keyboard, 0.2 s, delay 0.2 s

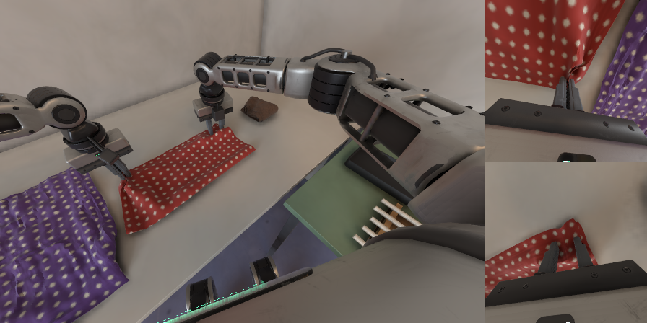R -94 388 456, -6 99 10, 87 0 48, 30. L -327 382 260, 0 100 0, -77 1 -64, 3. Base. Head -17 52. Camera 1211, 0 78 62, 100 0 0

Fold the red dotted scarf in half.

R> r22 q2 z4
